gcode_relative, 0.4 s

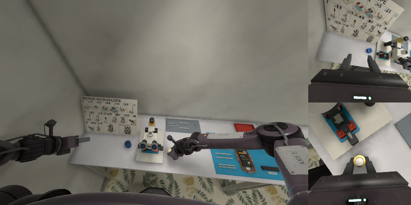R 409 -82 39, 16 30 -94, 87 -50 -1, 33. L 341 393 286, 52 -18 -83, 11 -96 28, 49. Base. Head 5 48. Camera 133 9 837, 67 6 -74, 9 -100 0

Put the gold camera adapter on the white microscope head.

T1 G91 G1 X3.8 Y4.5 Z46.9 A-1.0 B-0.1 C6.0 S0.1
